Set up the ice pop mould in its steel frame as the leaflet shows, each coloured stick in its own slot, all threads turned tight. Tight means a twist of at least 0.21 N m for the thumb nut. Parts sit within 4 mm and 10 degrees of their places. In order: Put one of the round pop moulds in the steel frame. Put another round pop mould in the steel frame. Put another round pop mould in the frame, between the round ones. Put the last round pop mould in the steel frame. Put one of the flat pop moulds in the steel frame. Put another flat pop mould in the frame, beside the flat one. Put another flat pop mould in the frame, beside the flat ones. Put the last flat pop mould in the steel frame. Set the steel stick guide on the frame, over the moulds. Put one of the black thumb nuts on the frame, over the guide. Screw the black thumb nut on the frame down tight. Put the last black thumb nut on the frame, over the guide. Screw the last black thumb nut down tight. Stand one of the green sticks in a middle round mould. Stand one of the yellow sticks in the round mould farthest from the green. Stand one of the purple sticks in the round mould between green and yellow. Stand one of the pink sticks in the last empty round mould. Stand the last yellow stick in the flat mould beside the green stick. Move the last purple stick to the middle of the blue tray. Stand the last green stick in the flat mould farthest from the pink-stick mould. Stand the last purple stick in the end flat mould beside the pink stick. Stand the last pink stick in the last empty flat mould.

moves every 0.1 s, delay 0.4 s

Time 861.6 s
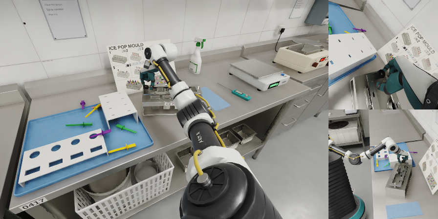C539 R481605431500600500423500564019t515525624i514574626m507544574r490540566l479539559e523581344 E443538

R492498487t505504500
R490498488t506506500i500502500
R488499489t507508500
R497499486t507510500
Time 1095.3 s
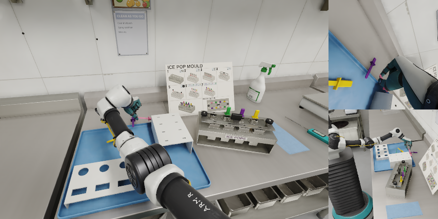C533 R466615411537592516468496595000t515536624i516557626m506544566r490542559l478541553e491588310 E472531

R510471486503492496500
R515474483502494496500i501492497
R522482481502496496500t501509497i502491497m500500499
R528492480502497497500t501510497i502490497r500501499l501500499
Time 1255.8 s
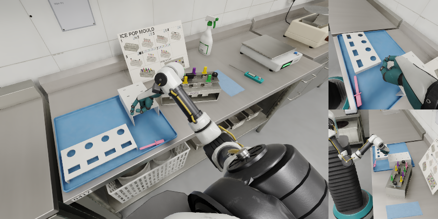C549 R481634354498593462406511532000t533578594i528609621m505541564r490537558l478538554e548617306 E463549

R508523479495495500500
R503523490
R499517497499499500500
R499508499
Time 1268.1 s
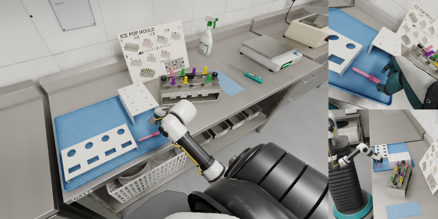C549 R492648354484599493458499591015t515525624i516565624m506543573r490540565l479539559e554628275 E463549

hold
R499499500
hold
R497504499500499499500
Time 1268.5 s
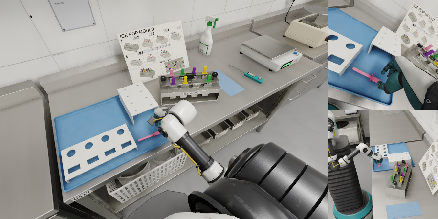C549 R492647354484599494459499591015t515525624i515568625m506543574r490540566l479539560e554628275 E463549

R494512499501499497500
R493517498502500496500
R494519498
R496517498
R498514499
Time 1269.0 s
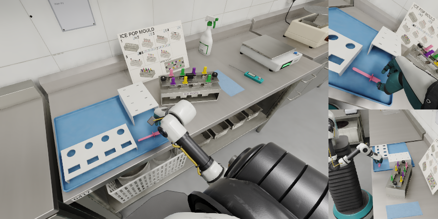C549 R491649354485599494458500591017t515525624i515569626m506543574r490540566l479539560e550630273 E463549

R499509499
R499503499
hold
Rt500505500i500494500
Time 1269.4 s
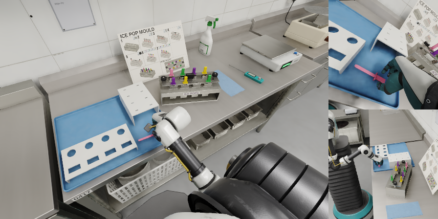C549 R490657354488599495458500591017t515525624i515569626m506543574r490540566l479539560e546631269 E463549

hold
Ri500494500
Rt501506500i501494500
Ri501494500
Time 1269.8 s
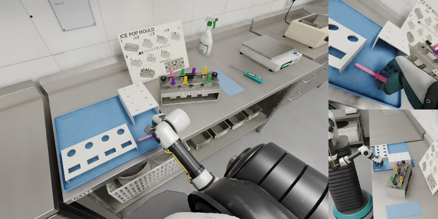C549 R489658354488599495458499591016t515525624i515569626m506543574r490540566l479539560e545631269 E463549

Rt500506500i501494500
Rt500508500i500494500
Rt500508499i500494500
Rt500506499i500497499
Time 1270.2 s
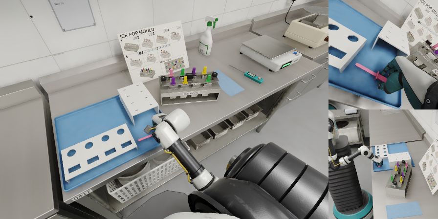C549 R489658354488599495458500591011t515527625i516561626m506543574r490540566l479539560e545631269 E463549

Rt501510497i501492497m500500499r500500499l500500499
Rt501514496i502489495m500500497r500500497l501500497
Rt502516495i502489495
Ri502490495m500500497r500500497l501501497
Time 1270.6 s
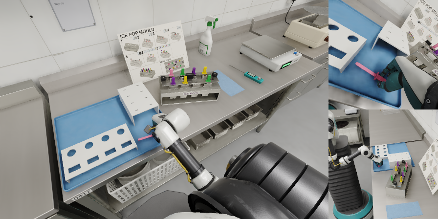C549 R489657354488599495458500591007t515528626i516557627m506543574r490540566l479539560e545631269 E463549

Rm500500497r500500497l501500497
Rm500500497r500500497l501500498
Rm500500497r500500497l500500498
hold
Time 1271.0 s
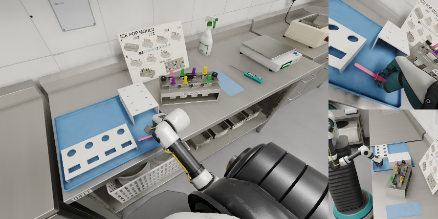C549 R489658354488599495458500591005t515529625i516555626m506543572r490540564l479539557e545631269 E463549

R499500500t501513497i501490497m500500497r500501497l500500498
R499494500t501512497i501491497m500500497l500501498
R498485500t501510498i501491497m500500497
R497474500t501506499i501494498m500501498r500502499l500501499
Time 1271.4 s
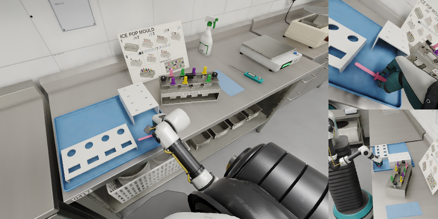C549 R489658354488599495458500591005t515530625i516556626m506543568r490540560l479539554e545631269 E463549

R498466501500499500500m500501501r500502501l500501501
R499460505501498500500m500500502r500501502l500500502
R499455511503496500500m500500503
R500451516503495500500
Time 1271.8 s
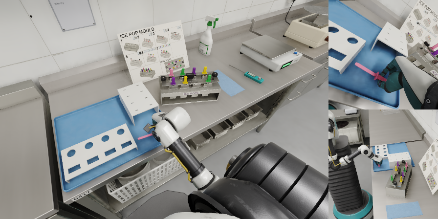C549 R489653354488599495458500591006t514530625i516556626m506544564r490541558l478540552e545631270 E463549

R501447518504495499500
R503444517504495498500
R505445513504495497500
R507444509505495497500
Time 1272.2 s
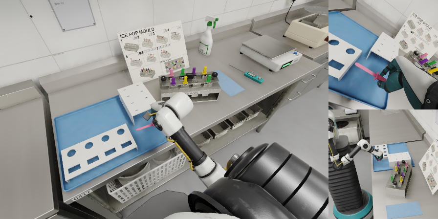C549 R489635358488599498454497589006t514530625i516557626m507544567r490542559l478540554e548628283 E463549

R508448509506493495500
R509454513506489493500
R507471521506484492500
R505492529507480492500
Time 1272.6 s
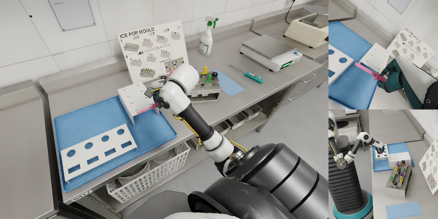C549 R492612364492600504448493585006t514530625i516557626m507544567r490542560l478540554e555618302 E463549

R504505535508477492500
R507509538510476492500
R510508541512476493500
R515506544514477494500
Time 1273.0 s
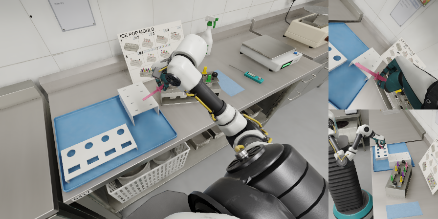C549 R496600373501599512430492571006t514530625i516557626m507544567r490542560l478540554e563604314 E463549

R520503547515479496500i501493498
R524499547517482497500t501508498
R527495545518485497500m500500499
R530492544519488497500
